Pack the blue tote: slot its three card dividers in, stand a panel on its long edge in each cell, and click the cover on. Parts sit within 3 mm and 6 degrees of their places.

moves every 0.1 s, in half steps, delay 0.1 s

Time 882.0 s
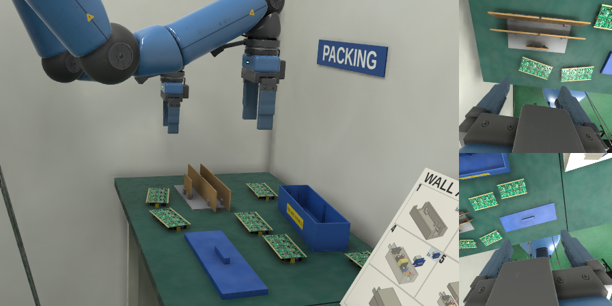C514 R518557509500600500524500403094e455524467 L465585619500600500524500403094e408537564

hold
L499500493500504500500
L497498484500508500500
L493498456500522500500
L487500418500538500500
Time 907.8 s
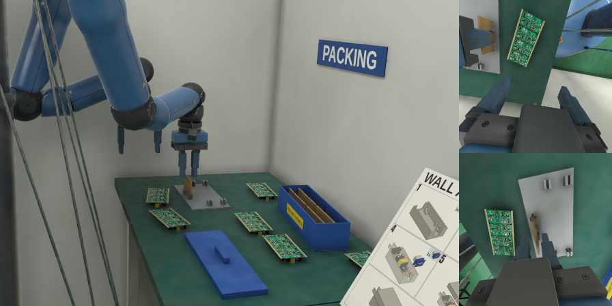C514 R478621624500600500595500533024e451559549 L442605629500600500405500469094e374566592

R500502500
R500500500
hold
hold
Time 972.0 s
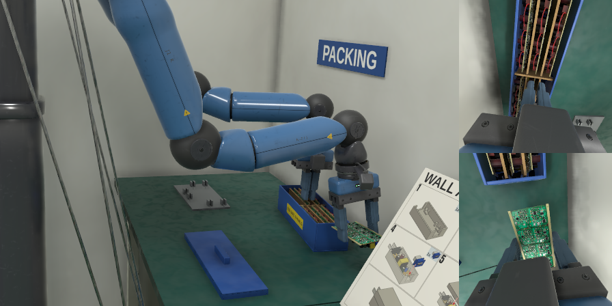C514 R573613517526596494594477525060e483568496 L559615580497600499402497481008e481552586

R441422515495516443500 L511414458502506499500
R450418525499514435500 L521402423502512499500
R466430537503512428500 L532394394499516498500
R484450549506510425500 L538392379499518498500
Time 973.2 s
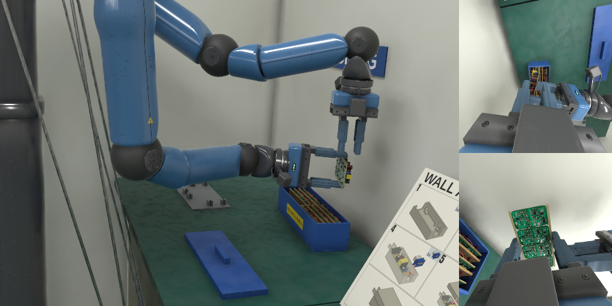C514 R574589551600501496501400501060e463572495 L572576538500600500400500503024e497529564

L499500498
hold
hold
hold
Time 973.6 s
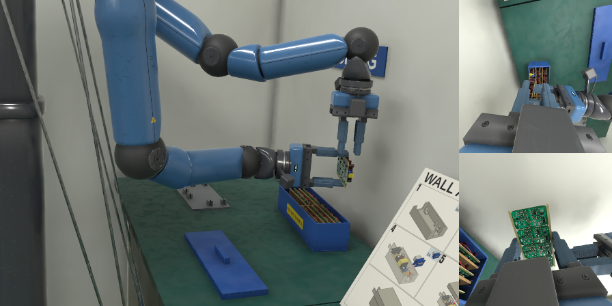C514 R574589551600501496501400500060e464572495 L572576537500600500400500503024e497529564

hold
L500504500
R500500500502500499500 L500510500498502501500
L500518500
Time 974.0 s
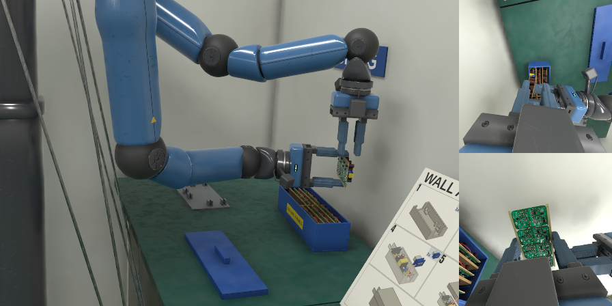C514 R574589551600500496500400500060e464572495 L572578538499600500400499504024e497529564

R500498500 L500524500
L500520500
L500512500
hold
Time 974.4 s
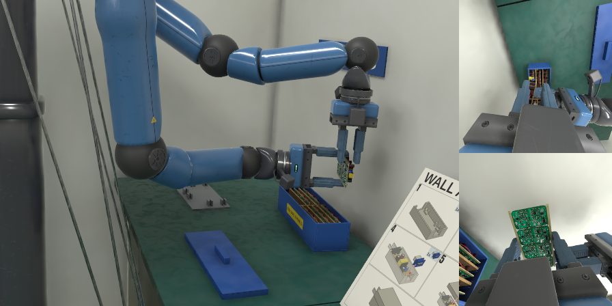C514 R575589551600500496500400500060e464572495 L572582538499600499400499504024e497529565

hold
L500500500500500500476
hold
hold
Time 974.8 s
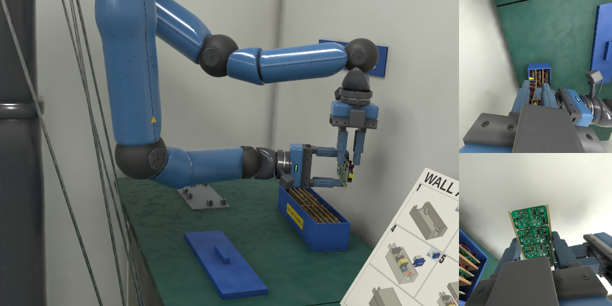C514 R575589551600500496500400500060e464572495 L572582538499600499400499504024e497529565

hold
hold
hold
hold
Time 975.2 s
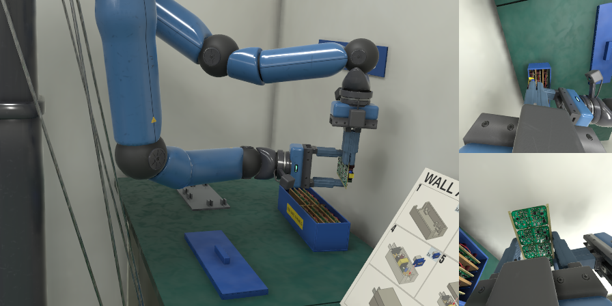C514 R575589551600500496500400500060e464572495 L572582538499600499400499504001e497529565

hold
R500500500500500500518
hold
hold
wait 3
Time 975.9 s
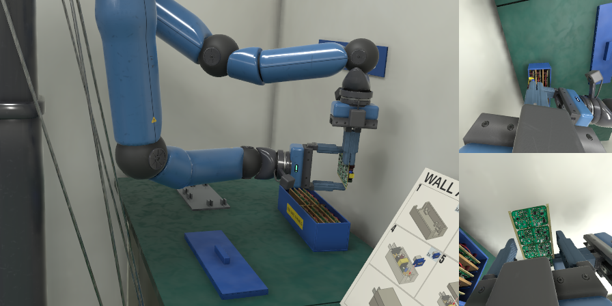C514 R575589551600500496500400500078e464572495 L572582538499600499400499504001e497529565

R493498501
R484498500
R469500498498500501500 L497498500
R452504494500502506500 L497498503
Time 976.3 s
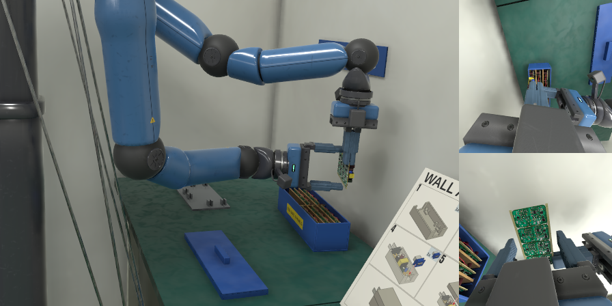C514 R571589551600501496501400500078e462572493 L572582538499600499400499504001e497529565

R437510483499504520500 L490498516500496500500
R426522464495508539500 L480500538500492500500
R414534448492508560500 L466508567502490499500
R402540440491506577500 L453520595502486499500
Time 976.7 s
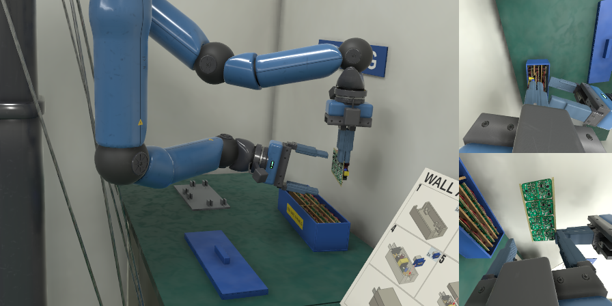C514 R555594544595529491529404503078e454572483 L568583546500600500400500499001e493537570

R389544438490502586500 L444542613500482500500
R385544439491494590500 L443566617500482500500
R382542438494486590462 L448574607500484500500
R379538438497480591500 L456566589500486500500
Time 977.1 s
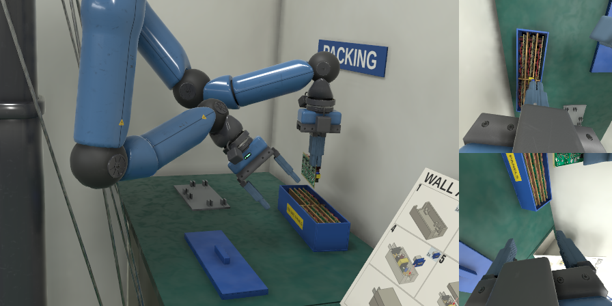C514 R530603530558581491581443511078e446571475 L556595570500600499401500486001e478554582

R383534443501476587500 L469546562500490500500
R392528446505474578500 L484524530502494499500
R415520458505476560500 L495508510
R448510474503484537500
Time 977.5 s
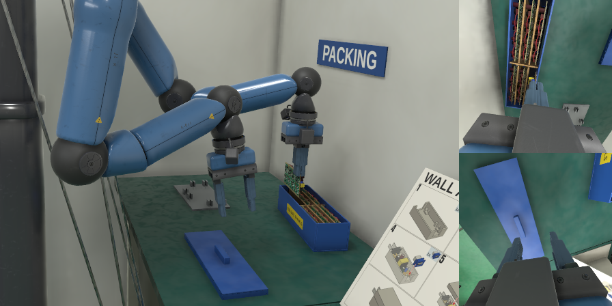C514 R508609519508600499596493528040e439569476 L551602579501600499402501481001e472558586

R475506487500494518500
R492502494
hold
R500500500500500500500
